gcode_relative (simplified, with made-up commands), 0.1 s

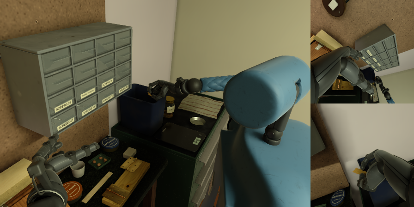R 422 -568 249, 70 38 -60, 60 -77 22, 5, tips 17 30 107, 25 58 109, 6 44 65, -13 42 58. L 463 93 422, -24 -97 4, -93 24 26, 96, tips 17 13 122, 29 -106 124, 6 -107 125, -18 -107 121. Camera 208 508 780, 15 -87 -46, -98 -20 6

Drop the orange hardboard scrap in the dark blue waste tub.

T1 G91 G1 X7.0 Y-19.6 Z-0.7 A-0.1 B0.2 C-3.5 S0.0
